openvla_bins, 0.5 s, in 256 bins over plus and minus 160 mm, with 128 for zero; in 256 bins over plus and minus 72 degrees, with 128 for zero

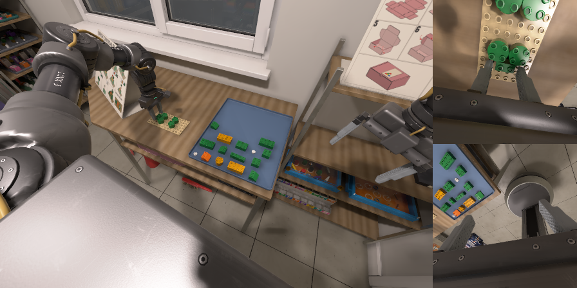R 325 32 398, -21 55 81, 64 71 -31, 110. L -290 -147 854, 0 61 79, -44 71 -55, 40. Camera 620, 0 -61 -79

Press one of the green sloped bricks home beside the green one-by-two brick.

128 128 128 128 128 128 255 189 143 84 128 128 128 94
